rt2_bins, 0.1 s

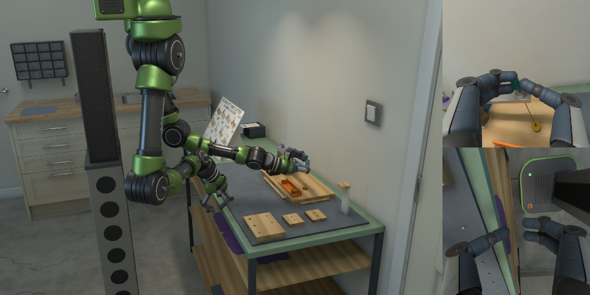R 276 -43 36, 0 4 -100, -100 0 0, 19, tips 0 -18 130, 12 17 131, -12 17 131. L 698 17 173, 96 26 -2, 23 -87 -44, 4, tips 0 13 129, 12 -7 130, -12 -10 131. Base. Camera -46 -1343 778, 24 91 -34, 96 -27 -3

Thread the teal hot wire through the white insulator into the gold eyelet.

0 128 128 128 128 128 128 217 128 128 128 128 128 128 128 128 128 128 128 127 128 128 128 254 128 128 128 128 128 128 128 128 128 128 128 128
